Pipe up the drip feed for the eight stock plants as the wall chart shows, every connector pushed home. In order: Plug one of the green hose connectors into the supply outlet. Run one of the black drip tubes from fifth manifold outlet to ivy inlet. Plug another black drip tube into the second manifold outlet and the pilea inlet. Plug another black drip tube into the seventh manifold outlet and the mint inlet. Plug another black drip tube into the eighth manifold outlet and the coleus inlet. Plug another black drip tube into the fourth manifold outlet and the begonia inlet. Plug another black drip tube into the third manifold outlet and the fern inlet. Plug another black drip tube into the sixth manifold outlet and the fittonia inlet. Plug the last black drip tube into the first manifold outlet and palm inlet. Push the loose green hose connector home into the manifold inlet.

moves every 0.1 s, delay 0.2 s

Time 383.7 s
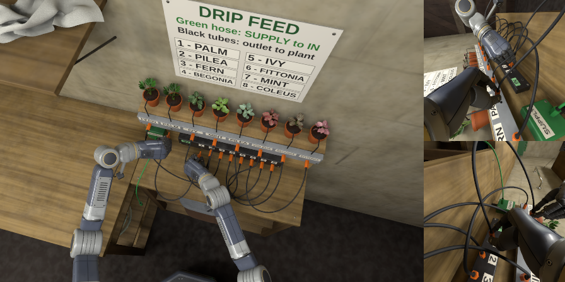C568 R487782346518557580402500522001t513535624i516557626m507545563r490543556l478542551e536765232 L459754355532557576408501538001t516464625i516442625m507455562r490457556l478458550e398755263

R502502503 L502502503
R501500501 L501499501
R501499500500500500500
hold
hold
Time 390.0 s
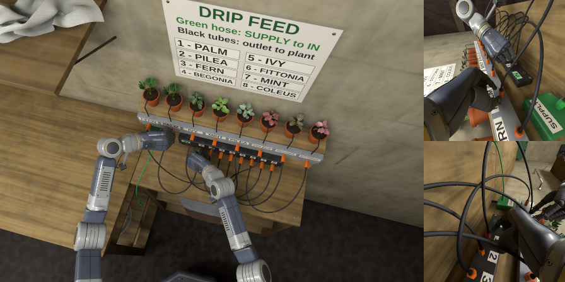C568 R489780351515557581402500518011t513529624i515566625m507544567r490541560l478540554e537761235 L459752360532557576407501538010t517470624i515435625m507456566r490460560l478459554e399751266

R500490468t501504499i500496499 L490491471t500496499i500504499m500500502l500500501
R502489464t501509497i501491497m500500499r500500499l501500499 L489489468t501486495i502514495m500500499r500499499l500500499
R504487461t500502499i500498499m500500501r500500501l501500500 L488487465t499500500i500501500m500500501r500500501l500501500
R505484459t501506499i501495499m500500499r500500499l501500499 L487486464t501491497i502509497m500500498r500500499l500500499
R506482459499501501500t501509497i501492497m500500497r500500497l500500497 L486486464t500507502i499493502m500500501r500500501l500500501e485508486
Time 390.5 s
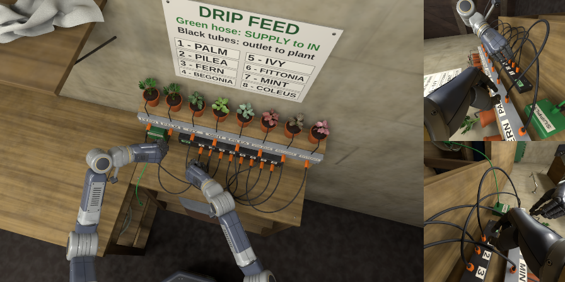C568 R489774334514557581402500517000t516539623i516556624m506543573r490540565l479539559e542770225 L454746345531557576407501538000t516459622i517448623m506456573r490459565l479461559e392758259

R505480460t501514495i502486495r500500497l500500497 L485487464t500498500i500502500m500500499r500500499l500499500
R502475462497503503500t499493502i499505502m500500502r500500502l500500502 L484492465501500500500t499506502i498494502m500500502r500500501l500500501
R499470465495506506500m500500502r500500502l500500502 L483497467503499499500m500500501
R497465469494508509500m500500502r500500502 L482502469503499499500i499496501
R495462472493510511500t500493501i499506501m500500501r500500501l500500501 L481505472504499499500t500506500i499494500
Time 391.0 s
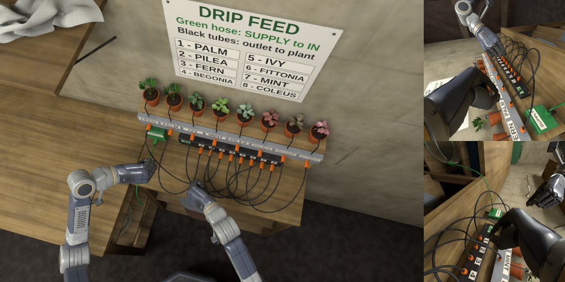C568 R491764314515559579402498520000t516542623i517553624m506543571r490540563l479539557e544776217 L447741327531556577407500538000t515461623i516445624m506457573r490460565l478461559e386763251

R494465475492511512500t500490500i499509500 L482502475505498498500t500513500i499487500
R494471477492511512500t500492500 L483495479505498498500t500520500i499480500
R496484481493510512500 L485483486504498499500e492499493
R497496485493510512500 L487471493504498499500i500491500e487489505
R498504487492510511500 L489463499505498498500e486482513
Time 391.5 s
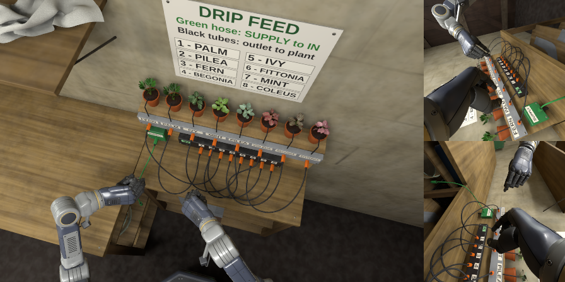C568 R489747299515572568410482539011t515528624i515565625m506544574r490540566l479539560e542772223 L437741313530548582406500534018t515476624i515430625m506456574r490460566l478461560e385773238

R499509488492511511500i500501500 L489459501505498498500
R499510488493511512500 L489457502505498498500
R499511488493510512500 L490456501505498498500
R499511489493510512500 L490456501505498499500
R499511489492511512500 L490456501505498499500
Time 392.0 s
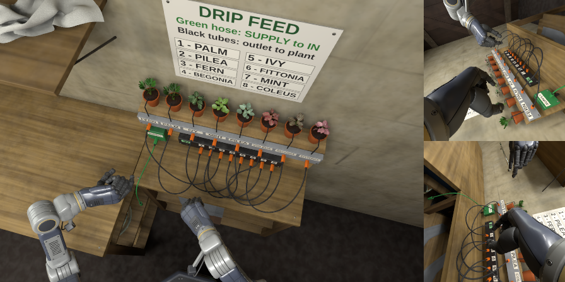C568 R487750291509584553427470561014t515526625i515567625m506544574r490540566l479539560e536777219 L429718313528539588405500530032t515486624i515421625m506456574r490460566l478461560e376760246

R499510488492511511500 L489457502505498498500
R500510488493510511500 L489457502506498498500e491473510
R500511488493510512500 L490457501506498498500e491471508
R500510489493510511500 L491460501505498498500
R500506493496506507500 L495475500503498499500
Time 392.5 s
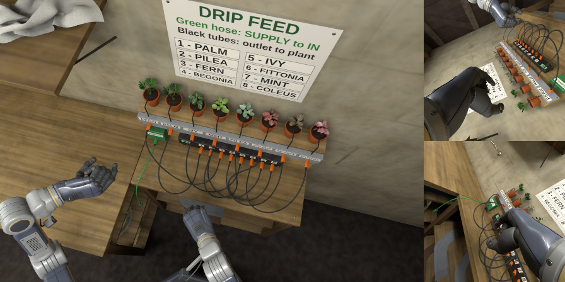C568 R486757284498592539448466578014t515526625i515567625m506544574r490540566l479539560e532782212 L422694314526530592404500527032t515486624i515421625m506456574r490460566l478461560e371744252

hold
L500499499
hold
hold
R501503498e502503503 L501503498e500505500
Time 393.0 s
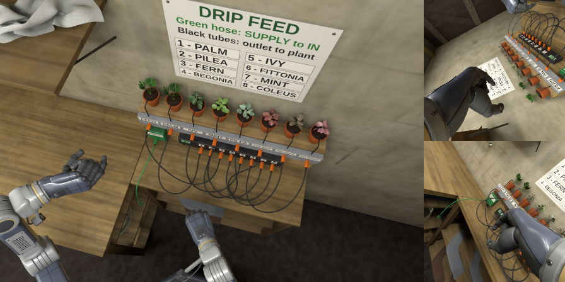C568 R486759282492594534457466584014t515526625i515567625m506544574r490540566l479539560e531783210 L420685315524526593403501525032t515486624i515421625m506456574r490460566l478461560e370740254

R501510499e502510503 L501510498e500511500
R501517499e501517502 L501516499e500518500
R500522499e500521499 L501522499e501523500
R500527499e499524495 L501526499e502527499
R501525499e499523496 L501525498e501526499
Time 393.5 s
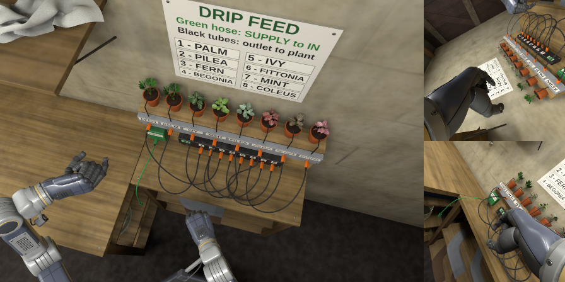C568 R486765282493594534457466584014t515526625i515567625m506544574r490540566l479539560e532790210 L420691315524526593403501525032t515486624i515421625m506456574r490460566l478461560e370747253

R501521499e500521500 L501521498e500522500
R501520499e500520501 L501519499e500521500
R501521499e500520501 L501520499e501521500
R501520499e500520501 L501520498e501521500
R500519499e500520502 L501519498e500521500
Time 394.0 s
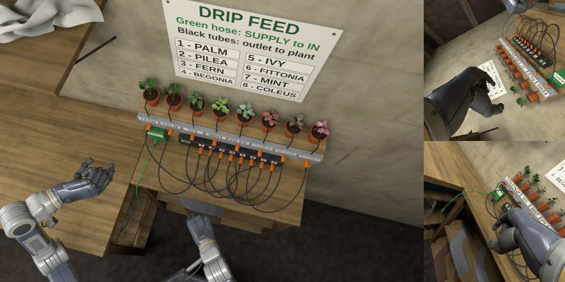C568 R486777282493594534457466584014t515526625i515567625m506544574r490540566l479539560e532800209 L420703315524526593403501525032t515486624i515421625m506456574r490460566l478461560e370758253

R500519498e500520502 L501519499e500520500
R501516498e500518505 L500516499e500518501
R501510499e501513507 L500509498e500511502
R500503499500500500500e500505505 L501503498
hold
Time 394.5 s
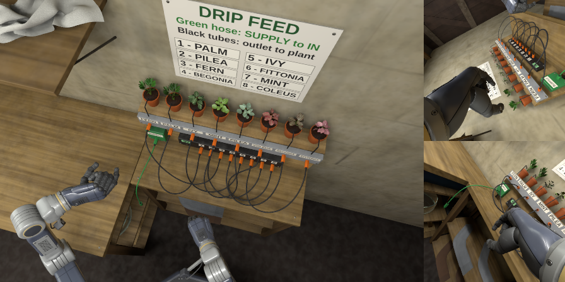C568 R486788282493594534457466584014t515526625i515567625m506544574r490540566l479539560e532812209 L420715315524526593403501525032t515486624i515421625m506456574r490460566l478461560e370769253

R501500499
hold
hold
R488509503497505505500
R476517508493510511500 L501499499
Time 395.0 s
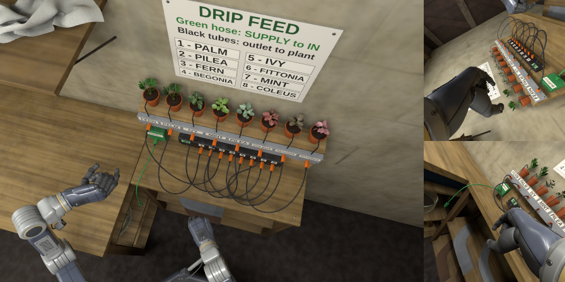C568 R486789282493594534457466584014t515526625i515567625m506544574r490540566l479539560e532813210 L420715315524526593403500525032t515486624i515421625m506456574r490460566l478461560e370770254

R471520510492511513500
R472521509493511513500
R473521509493511513500
R473520509493511513500
R472520509492511513500
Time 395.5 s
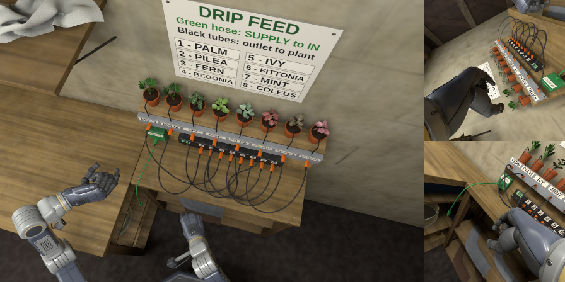C568 R473798286481595525477471593014t515526625i515567625m506544574r490540566l479539560e527814210 L420715315524526593403501525032t515486624i515421625m506456574r490460566l478461560e370770254

R472520509492511513500
R473520509493511512500
R473521509494511511500
R475522511495509510500
R477523513495507509500
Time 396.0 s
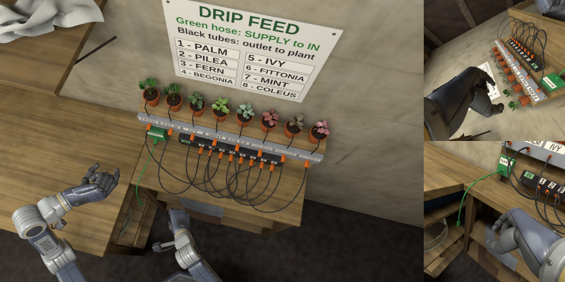C568 R457809291463591517503483599014t515526625i515567625m506544574r490540566l479539560e520814210 L420715315524526593403500525032t515486624i515421625m506456574r490460566l478461560e370770254

R479524514496506507500
R480525515498504504500
R480526516499503503500
R480526516499503504500
R481526516498503504500
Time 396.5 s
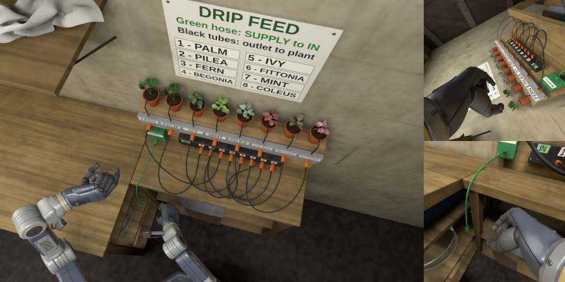C568 R443823298452587514517494598014t515526625i515567625m506544574r490540566l479539560e515812213 L420715315524526593403500525032t515486624i515421625m506456574r490460566l478461560e370770254

R481526516498504504500
R481525516498504504500
R482523515499503503500
R490514509500502502500
hold
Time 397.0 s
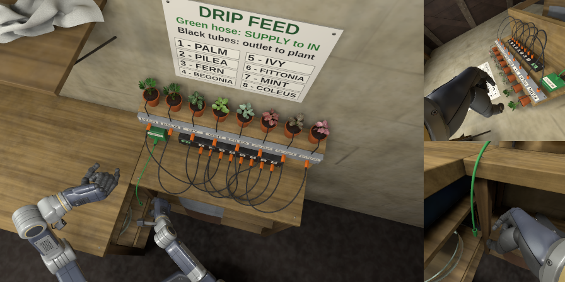C568 R432838308447584513524500597014t515526625i515567625m506544574r490540566l479539560e507807218 L420715315524526593403500525032t515486624i515421625m506456574r490460566l478461560e370770254

hold
R501498499
hold
hold
R500499500
hold
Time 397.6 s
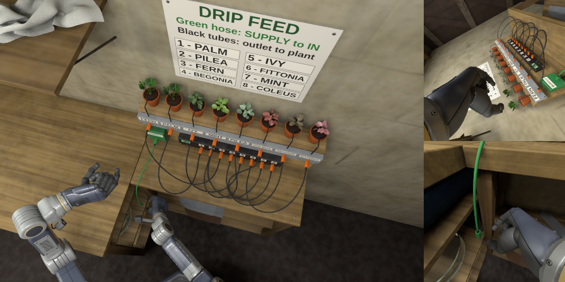C568 R429842310446583514526500597014t515526625i515567625m506544574r490540566l479539560e505806220 L420715315524526593403500525032t515486624i515421625m506456574r490460566l478461560e370770254

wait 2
R495500501498495501500
R488503503497491502500
R487504504496490503500
R488503502496491503500
R493500501498494502500
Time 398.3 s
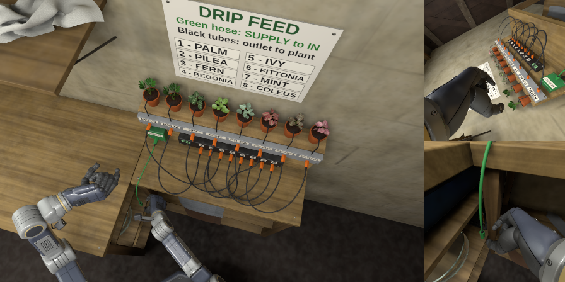C568 R425843311444582507517504598014t515526625i515567625m506544574r490540566l479539560e504803222 L420715315524526593403501525032t515486624i515421625m506456574r490460566l478461560e370770254

hold
hold
hold
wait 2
R497501499
R494503499
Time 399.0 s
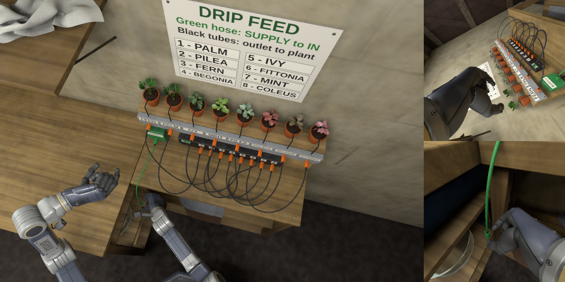C568 R422843311441581500510507599014t515526625i515567625m506544574r490540566l479539560e502800225 L420715315524526593403500525032t515486624i515421625m506456574r490460566l478461560e370770254

R493503500
R494503500
hold
R499500499
hold
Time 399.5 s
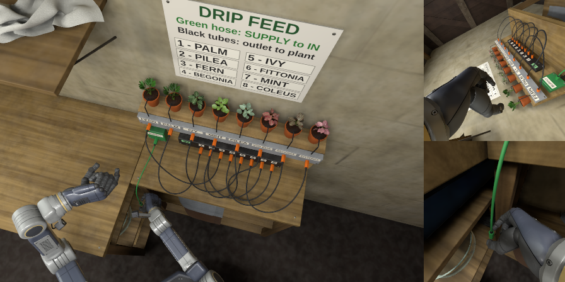C568 R419845312441581500510507599014t515526625i515567625m506544574r490540566l479539560e499798226 L420715315524526593403501525032t515486624i515421625m506456574r490460566l478461560e370770254

Rt500506500i500496500
hold
Rt500506500i500496500
Rt500505500i500496500
Rt500505500i500496500
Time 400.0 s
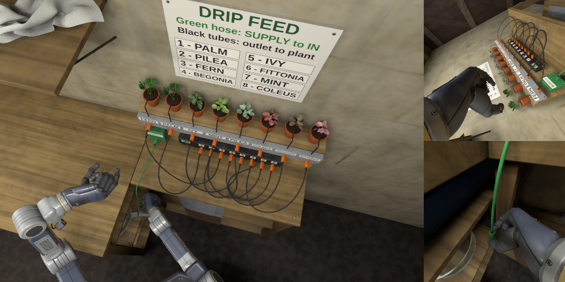C568 R419845312441581500510507599008t515531625i515564625m506543574r490540566l479539560e499798226 L420715315524526593403501525032t515486624i515421625m506456574r490460566l478461560e370770254

Rt500505500i500495500
Rt500501500i500499500
Rt500506498i501493498m500500499r500500499l500500499
Rt501513495i502487495m500500497r500500497l501500497
Rt502518493i503484493
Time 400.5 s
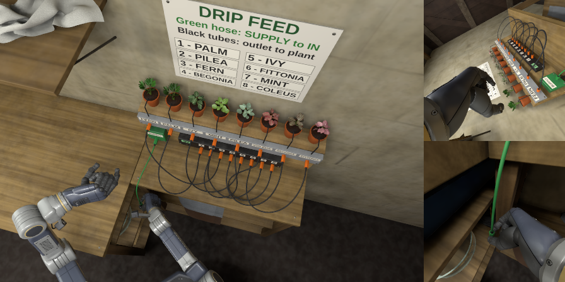C568 R419845312441581500510507599002t515535625i515561626m506543574r490540566l479539560e499798226 L420715315524526593403501525032t515486624i515421625m506456574r490460566l478461560e370770254

Rm500500497r500500497l501501497
Ri503484495m500500497r500500497l501500497
Ri503484495m500500497r500500497l500500498
Rm500500497r500500497l500500498
hold
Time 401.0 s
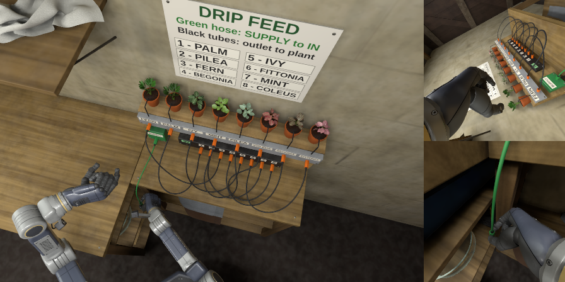C568 R419845312441581500510507599000t515537624i517560626m506544569r491540561l479539555e499798226 L420715315524526593403501525032t515486624i515421625m506456574r490460566l478461560e370770254

Ri502483493m500500497r500501497l500501498
hold
R504491496501499499500m500500497l500501498
R511477491502498498500i501484494m500501497r499501498
R515468487502497496500e519509497
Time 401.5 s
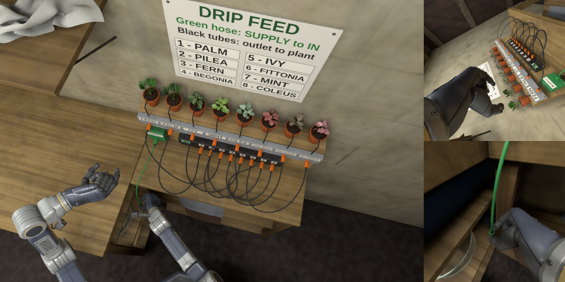C568 R419845311442581500510507599000t515537624i517559625m506544565r491541558l479540552e499798226 L420715315524526593403501525032t515486624i515421625m506456574r490460566l478461560e370770254

R516466486502496495500
R516467486503494494500r500502499l500501499
R516469487504492492500
R517472489505491490500
R517474490506490489500
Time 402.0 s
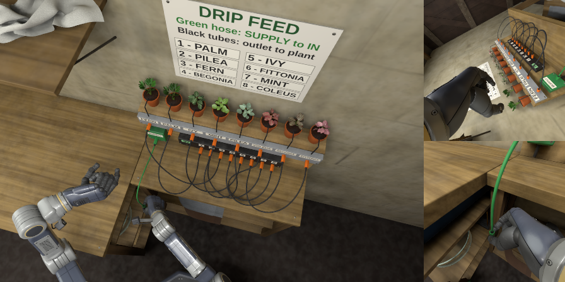C568 R428828305449586500502501600000t515537624i516559625m506545563r490542556l478541551e508803224 L420715315524526593403501525032t515486624i515421625m506456574r490460566l478461560e370770254

R517475490506489487500
R517475491506488487500
R516476491506488487500
R516476490507489487500
R516476490507489487500
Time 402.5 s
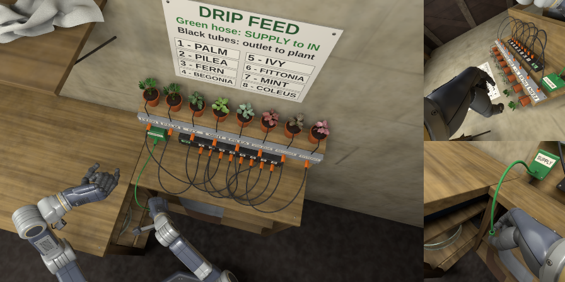C568 R437815300469595503481491598000t515537624i516559625m506545563r490543556l478542550e513802226 L420715315524526593403501525032t515486624i515421625m506456574r490460566l478461560e370770254

R517476490506489487500
R516476491506489487500
R514477492506488487500
R512478494506488487500
R509478497507489488500
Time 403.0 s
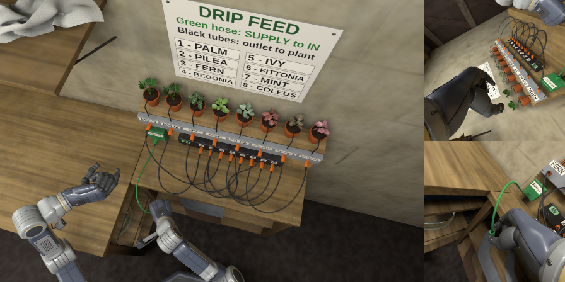C568 R447802296492599512458486590000t515537624i516559625m506545563r490543556l478542550e517799230 L420715315524526593403501525032t515486624i515421625m506456574r490460566l478461560e370770254

R506479500507489488500
R505480501506489487500
R505481502506489487500
R505481502507489487500
R505480502507489487500
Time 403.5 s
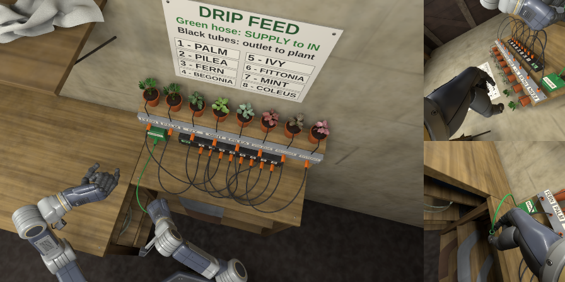C568 R452790296514595527434489575000t515537624i516559625m506545563r490543556l478542550e519790238 L420715315524526593403501525032t515486624i515421625m506456574r490460566l478461560e370770254

R504480501507489488500e505482511
R505481501507489488500
R505481501506489487500
R505481502506489487500
R505481502507489488500
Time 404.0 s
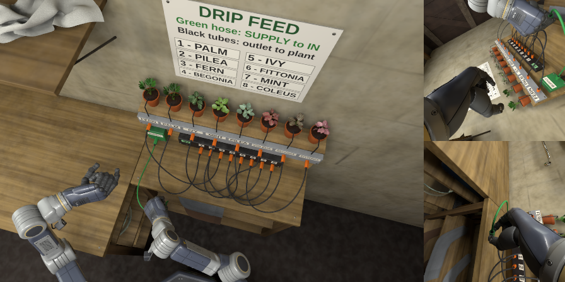C568 R455780298528586542420497560000t515537624i516559625m506545563r490543556l478542550e521783242 L420715315524526593403500525032t515486624i515421625m506456574r490460566l478461560e370770254

R506481502507489488500
R506481501507488488500
R506482504507489487500
R507485509506489487500
R509490518506489488500
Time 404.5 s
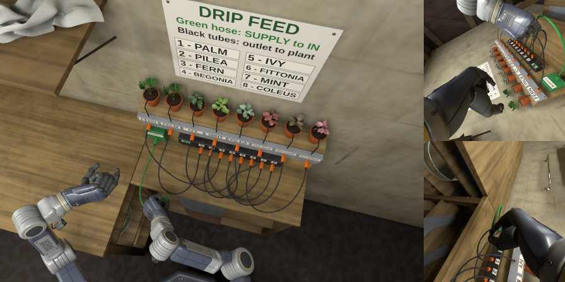C568 R458770301536572560410511541000t515537624i516559625m506545563r490543556l478542550e523774246 L420715315524526593403501525032t515486624i515421625m506456574r490460566l478461560e370770254

R511495530506490489500
R512501537506491490500
R512506540505492492500
R512510539503494495500
R512512537502497497500
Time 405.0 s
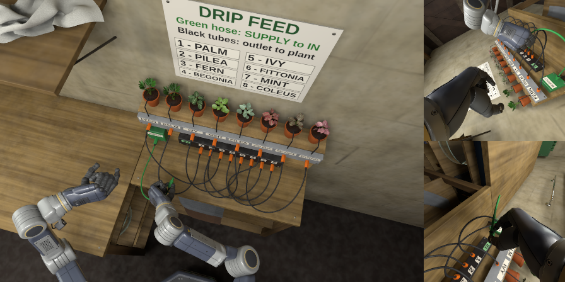C568 R463767319537555575408529525000t515537624i516559625m506545563r490543556l478542550e527768248 L420715315524526593403500525032t515486624i515421625m506456574r490460566l478461560e370770254

R511513535
R510514534
R509514531t503516495
R508513527
R506511523
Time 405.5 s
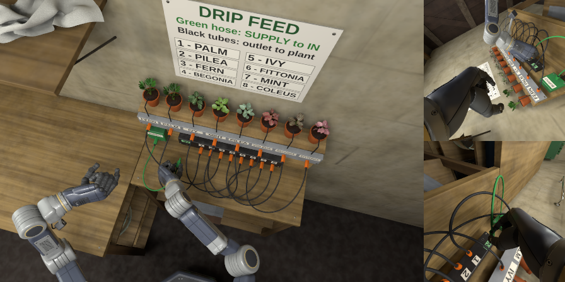C568 R469774337537553576408532523000t515537624i516559625m506545563r490543556l478542550e527767249 L420715315524526593403500525032t515486624i515421625m506456574r490460566l478461560e370770254

R506509520
R504506513
R502502505t501518494i503483494
hold
hold
